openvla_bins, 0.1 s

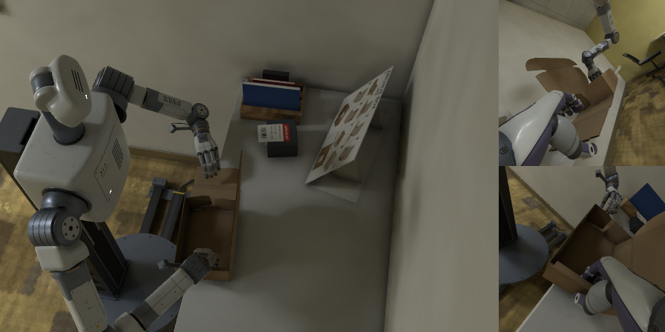R -155 344 1855, 1 67 74, 10 -74 67, 7, tips 16 34 124, 20 56 124, 5 56 123, -12 58 120, -28 56 110. L -153 21 2078, 20 95 23, -16 -20 97, 70, tips 15 -4 124, 21 -89 126, 4 -89 125, -12 -90 122, -27 -88 110. Camera 1793, -3 -52 -85

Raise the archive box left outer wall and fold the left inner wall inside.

128 128 128 128 128 128 0 128 128 128 128 128 128 128 128 128 128 128 128 128 128 128 127 124 115 130 130 132 186 128 128 128 128 128 128 128 128 128 128 128 128 128 128 128
